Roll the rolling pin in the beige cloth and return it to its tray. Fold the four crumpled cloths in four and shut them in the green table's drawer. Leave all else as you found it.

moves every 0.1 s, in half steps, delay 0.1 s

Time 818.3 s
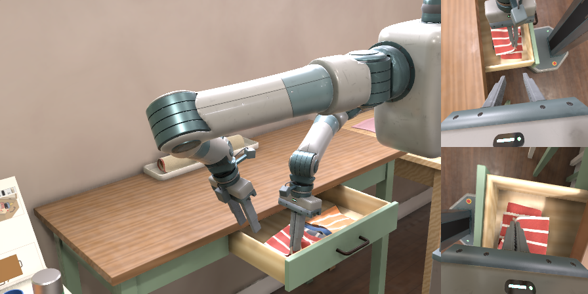C520 R545706596488599491437500578002e597615669 L511674573530592524563500422049e475569485

R507474523480500523500 L547514529494500508500
R510476524480500523500 L549516528494500508500
R511478526482500523500e576502553 L551518527494500508500
R511478526482500523500e579502548 L552520529494500508496
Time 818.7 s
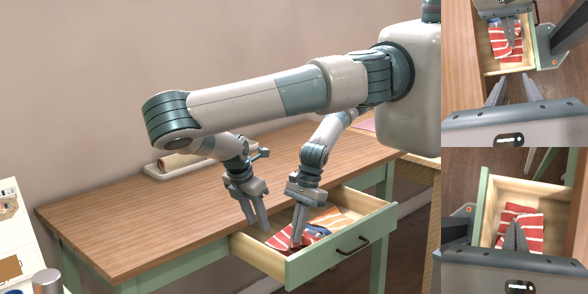C520 R546702599476595481437500578002e609615679 L518677577525595520563500422046e471572497

R511480526481500525500e582504545 L552520529494500508500
R511482526481500525500 L553522527494500508500
R513484525481500525500 L555522526492500509500
R513484527482500523500 L557524526494500508497
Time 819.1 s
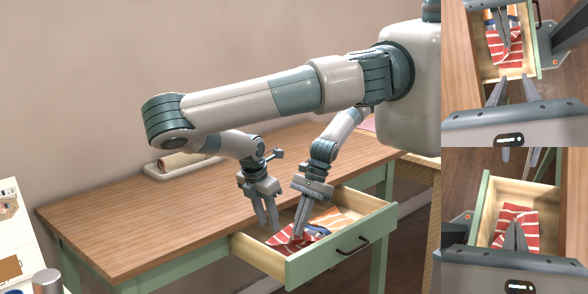C520 R547699604464589471437500578002e622616687 L526680582521596517563500422042e468576510

R513486527482500523500 L559524527494500508500
R514488529482500523500 L559526525494500508500
R514490523483500520500 L552524523494500508500
R513492519487500517500 L542518518
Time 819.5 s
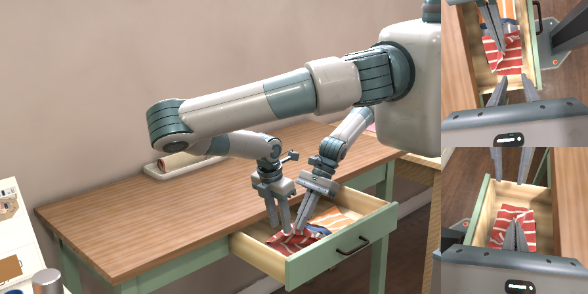C520 R549697608454580462437500578002e636617692 L535685587517598513563500422039e468584525

R508494512 L527510510
hold
hold
L502500499
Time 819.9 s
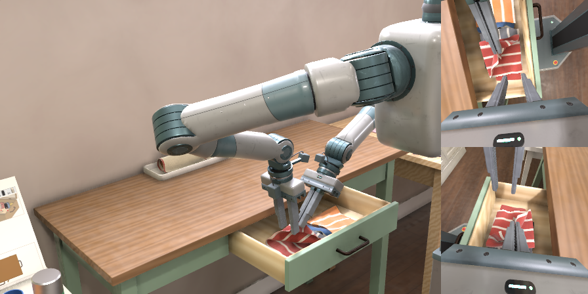C520 R550696611448574458437500578002e643618694 L540687589514598511563500422039e469589533

hold
hold
hold
L504512501499500503500
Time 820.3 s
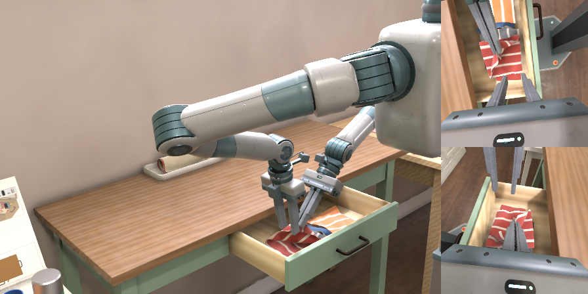C520 R550696611448574458437500578002e643618694 L540687589514598511563500422039e469589533

L507526502497500503500
L512548504496500506500
L515560508494500508500
L517566507494500508500e521548552
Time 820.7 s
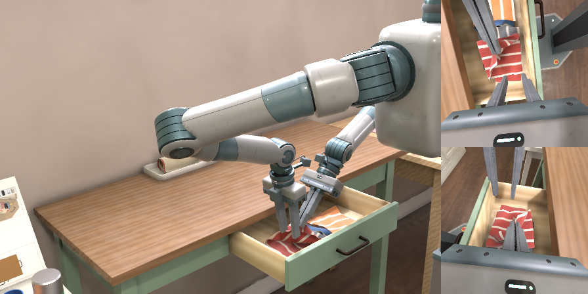C520 R550696611448574458437500578002e643618694 L541692590512599510563500422039e470592536

L515564508494500508500e521544552
L510560505494498508500
L508556504494500508500
L504550501496500508500
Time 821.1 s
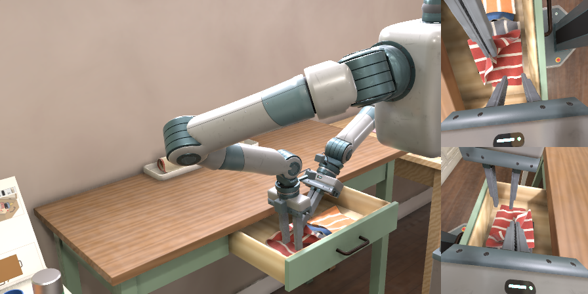C520 R550696611448574458437500578002e643618694 L543703591508599506563500422039e473599543

L502544499497500505500
L502538499
L502532499
L502524499
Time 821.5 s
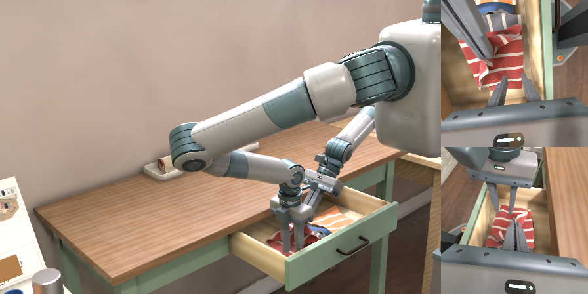C520 R550696611448574458437500578002e643618694 L543710591505600504563500423039e476604547

L502516499
L502508499
hold
hold
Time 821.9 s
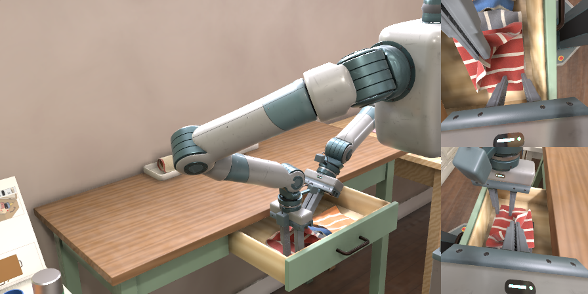C520 R550696611448574458437500578002e643618694 L543713591505600504563500423039e477607547

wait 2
L502500499
L502502499
hold
L502504499
hold
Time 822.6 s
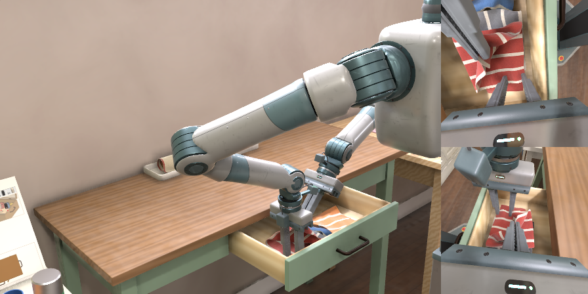C520 R550696611448574458437500578002e643618694 L543714591505600504563500423039e477607547

L502504499
hold
L502504499498500501492
L502504499
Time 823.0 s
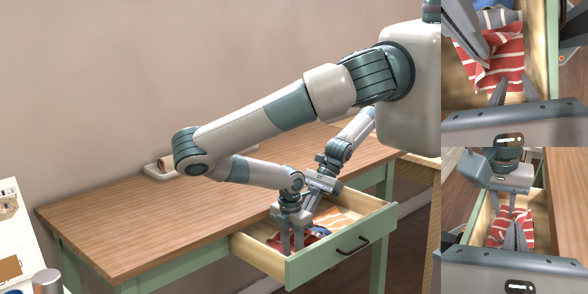C520 R550696611448574458437500578002e643618694 L543714591505600504563500423039e477607547

L502504499
L502504499
L502504499501500502494
hold
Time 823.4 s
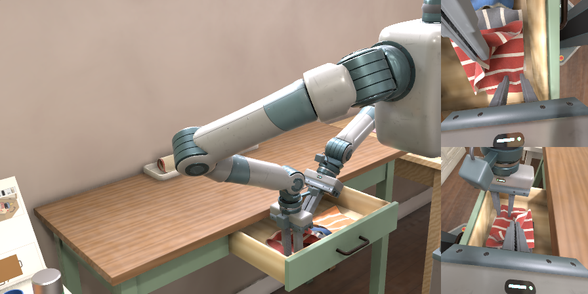C520 R550696611448574458437500578002e643618694 L543715591505600504563499423025e478608547

hold
hold
L501500497500500500494
L501502497
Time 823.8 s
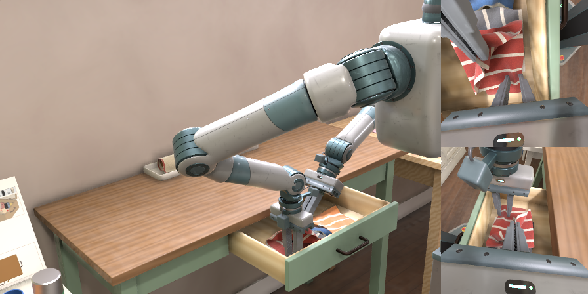C520 R550696611448574458437500578002e643618694 L543715591505600504563500422019e478608548

L501502497500500500493
hold
L500502500500500500495
hold
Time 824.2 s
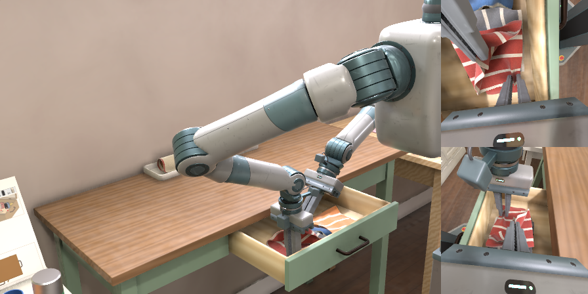C520 R550696611448574458437500578002e643618694 L543715591505600504563500422006e478608547

L500502500500500500495
hold
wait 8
R506496500501500497500 L499492498
R513494500503500497500 L497478497502500499500
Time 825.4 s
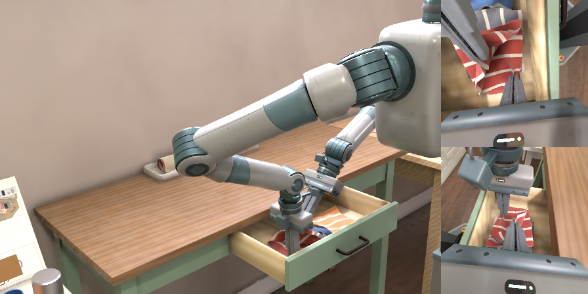C520 R550696611448574458437500578002e643618694 L543715591505600504563500422003e478608547

R520486502508500493500 L492460496501502497500
R525480505511498490500 L490444495501502496500
R527474506513498487500 L488432496500502494500
R525470506512498486500 L485428494500502494500
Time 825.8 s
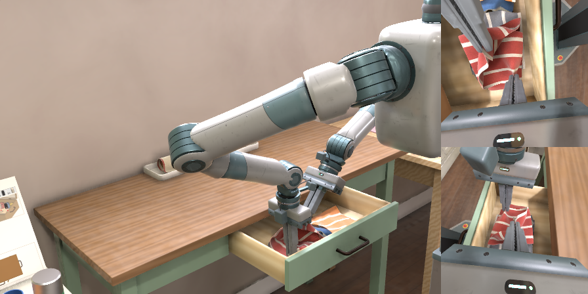C520 R553694612451578461437499577002e643617695 L542709591507600505562499422002e476604545

R523466505512498486500 L484426495500504494500
R518462505512498486500 L482426495500504494500e475436475
R516458503512498486500 L482424495500504494500e474432473
R513456502512496486500 L480424496500504494500e477430474
